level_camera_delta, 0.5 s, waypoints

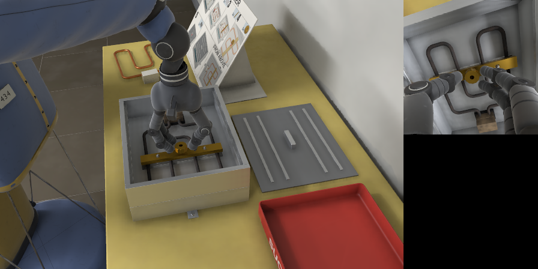R -79 650 731, 0 100 0, -99 0 14, 31, tips 0 -27 176, 15 27 178, -15 26 178. Camera 1580, -3 65 76, 100 5 0

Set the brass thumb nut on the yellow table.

R499500498500609500501t500500500i500500500m500500500
